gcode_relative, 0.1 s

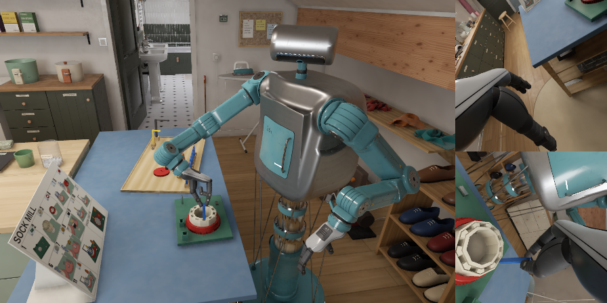R 429 30 145, 4 46 -89, -96 26 9, 0, tips 15 36 124, 16 56 126, 7 44 63. L 192 365 90, -14 -3 -99, -99 -5 14, 96, tips 15 12 123, 21 -106 124, 4 -106 125. Base. Camera 725 846 794, -38 -81 -45, -91 42 1

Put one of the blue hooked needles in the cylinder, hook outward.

T1 G91 G1 X-0.6 Y-0.9 Z-1.1 A0.1 B-0.2 C0.5 S0.0
